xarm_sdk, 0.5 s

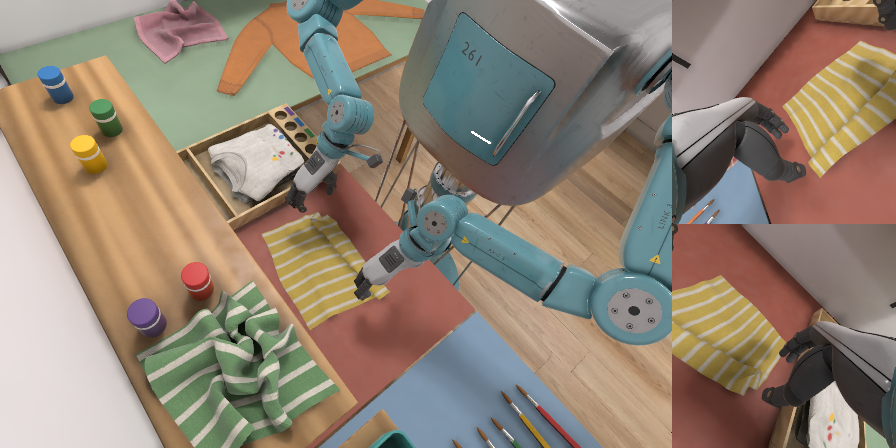R 348 -132 101, -17 2 -99, 98 -8 -17, 56, tips 15 11 124, 21 82 125, 4 82 125. L 357 101 101, -18 1 -98, -98 9 18, 56, tips 15 -11 125, 21 -82 126, 4 -82 125. Base. Camera 701 261 866, -39 -35 -85, -79 61 11
right.set_servo_cartesian([347.5, -131.7, 101.3, -170.3, -0.2, 85.1])
right.set_gripper_position(499)
right.move_thumb(15.2, 10.7, 123.9)
right.move_index(20.8, 82.1, 125.4)
right.move_middle(3.9, 82.1, 125.1)
left.set_servo_cartesian([356.6, 100.7, 100.5, 169.7, -0.1, -95.1])
left.set_gripper_position(495)
left.move_thumb(15.1, -11.3, 124.7)
left.move_index(20.7, -82.1, 125.6)
left.move_middle(4.2, -82.5, 125.3)
base.move(0.0, 0.0, 0.0)

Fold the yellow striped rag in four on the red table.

right.set_servo_cartesian([356.9, -136.1, 108.4, -179.2, -0.3, 81.9])
right.set_gripper_position(498)
right.move_thumb(15.4, 10.0, 124.2)
right.move_index(20.8, 82.3, 125.5)
left.set_servo_cartesian([382.4, 91.9, 107.4, 178.7, 0.0, -98.6])
left.set_gripper_position(494)
left.move_thumb(15.3, -11.9, 124.7)
left.move_index(21.1, -81.8, 125.7)
left.move_middle(4.4, -82.5, 125.2)
base.move(0.0, -0.2, 0.0)
